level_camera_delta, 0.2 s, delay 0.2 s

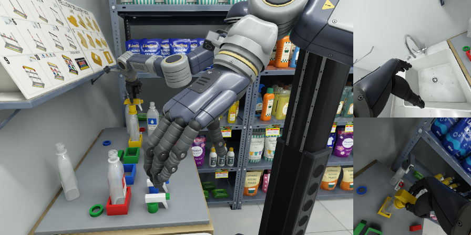R -238 273 982, 0 100 0, -5 0 100, 21, tips 15 27 125, 24 63 125, 6 62 126, -10 43 56, -22 42 51. L 18 164 249, 0 100 0, 91 0 41, 96, tips 15 12 123, 21 -106 124, 4 -106 125, -13 -107 122, -28 -104 102. Base. Camera 563, 0 36 93, 100 1 0

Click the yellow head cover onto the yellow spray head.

R500499500500500500508t500496500i500505500m500505500r500500500l500500500 L500500500 B500500500
